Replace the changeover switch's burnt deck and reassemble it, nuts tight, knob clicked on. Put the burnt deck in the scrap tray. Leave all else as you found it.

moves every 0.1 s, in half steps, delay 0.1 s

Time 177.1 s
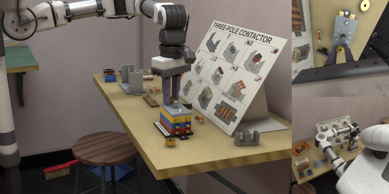C519 R516588498501600500419500441024e480526581

R500500504500616500500
R500498504502616501500
R500498504502616501500
R500498504502616501500
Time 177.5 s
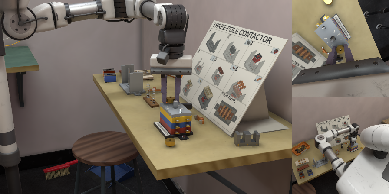C519 R516588498500600499402501520024e480529582

R500498504500616500500
R502498505500616500500
R503498503500616500500
R503498503501616498500
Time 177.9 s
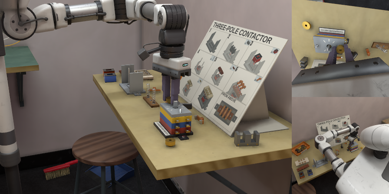C519 R516588498500600499450501586024e480530582

R503498503501616498500
R503498503501616498500
R504498501501616498500e499510502
R504498501501608498510
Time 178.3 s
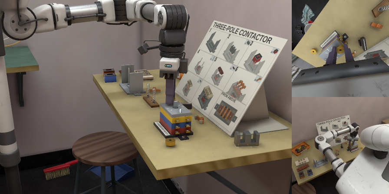C519 R516588498500600500530500595024e480531582

R502498501498570499508
R502498501
R502498501501504498500
hold
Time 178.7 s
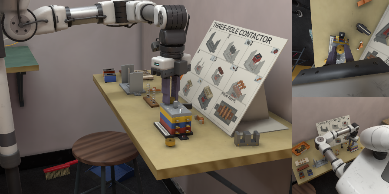C519 R516588498500600500574500567024e480533582

hold
hold
hold
R500500500500454500500
R500500500500406500500
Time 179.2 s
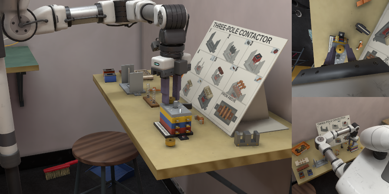C519 R516588498500600500574500568032e480533582

R500500500500386500500
R500500500500384500500
R500500500500384500500
R500500500500384500500
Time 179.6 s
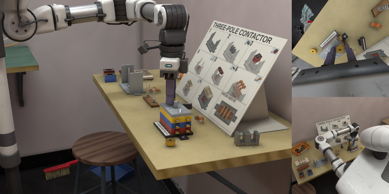C519 R516588498500600500510500600032e480531582

R500500500500384500500
R500500500500384500500e500500500
R500500500500384500500
R500500500500384500500
